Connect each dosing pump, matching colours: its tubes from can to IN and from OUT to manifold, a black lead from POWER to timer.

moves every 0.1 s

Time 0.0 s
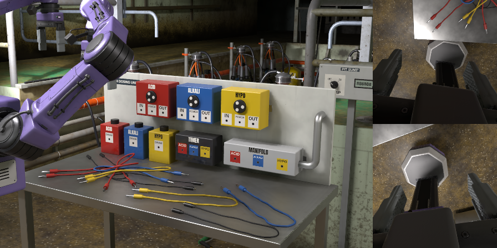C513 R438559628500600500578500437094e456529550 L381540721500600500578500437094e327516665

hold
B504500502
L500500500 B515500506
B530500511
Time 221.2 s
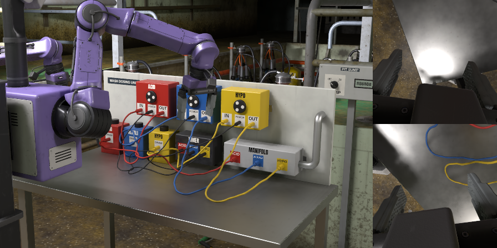C513 R506586653489598519584499554093e433510632 L385593737515598509556500417093e294554727

R493501493
hold
hold
hold
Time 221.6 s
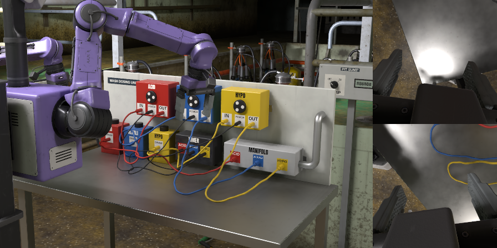C513 R506586652488598517583500556093e432510631 L385593737515598509556500417093e294554727

hold
hold
hold
hold
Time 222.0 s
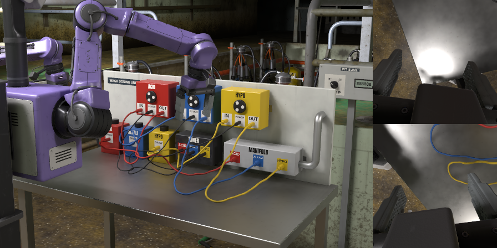C513 R505586652488598517583500556093e432510631 L385593737515598509556500417093e294554727

hold
hold
hold
hold
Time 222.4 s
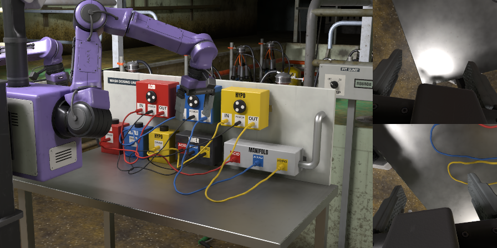C513 R505586652488598517583500556093e432510631 L385593737515598509556500417093e294554727

done
